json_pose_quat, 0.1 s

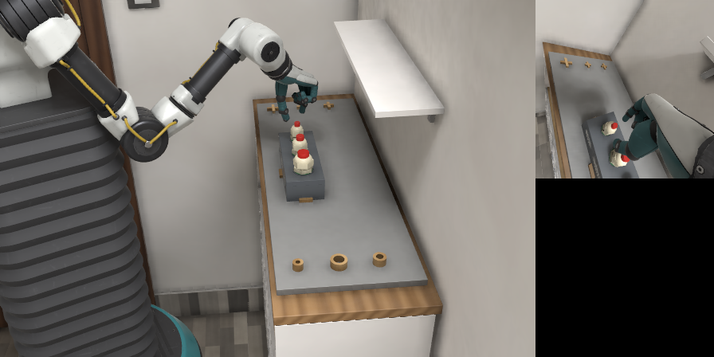R 529 -216 148, 1 -1 -100, 96 29 1, 22, tips 15 21 124, 15 73 126, 7 44 74, -10 40 66, -21 39 59. Base. Camera -85 -1355 796, 36 76 -54, 89 -45 -3
{"arm": {"position": [0.529, -0.216, 0.148], "rotation": [0.007, 0.595, 0.803, 0.000], "gripper": 0.022, "thumb": [0.015, 0.021, 0.124], "index": [0.015, 0.073, 0.126], "middle": [0.007, 0.044, 0.074], "ring": [-0.010, 0.040, 0.066], "little": [-0.021, 0.039, 0.059]}, "base": [0.000, 0.000, 0.000]}

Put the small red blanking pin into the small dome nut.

{"arm": {"position": [0.505, -0.233, 0.176], "rotation": [0.005, 0.595, 0.804, -0.001], "gripper": 0.025, "thumb": [0.015, 0.019, 0.124], "index": [0.015, 0.074, 0.126], "little": [-0.021, 0.038, 0.059]}, "base": [0.000, 0.000, -0.001]}
